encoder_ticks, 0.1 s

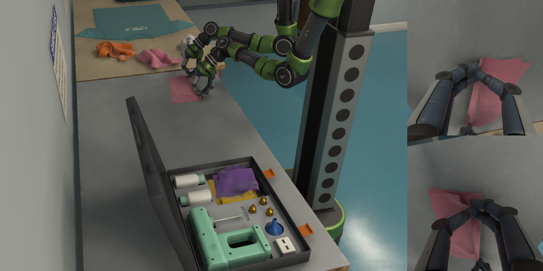R joints 33 -15 113 33 -59 136, 433 -368 25, 19 1 -98, -98 -7 -19, 0, tips 0 -2 140, 12 4 143, -12 0 145. L joints -60 11 85 -46 -74 -112, 420 -167 24, 19 1 -98, 98 7 19, 0, tips 0 7 142, 12 -2 145, -12 -1 144. Torso joints 647. Base. Camera 757 1422 884, -18 -81 -56, -98 21 0
2419,1881,3338,2422,1379,3595,0,0,-2,140,12,4,143,-12,0,145,1366,2176,3019,1524,1201,773,0,0,7,142,12,-2,145,-12,-1,144,647,0,0,2048

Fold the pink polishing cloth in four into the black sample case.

2419,1881,3338,2422,1379,3595,25,0,-24,145,12,22,147,-12,19,146,1367,2176,3019,1524,1201,773,27,0,24,146,12,-23,147,-12,-23,147,647,0,0,2048
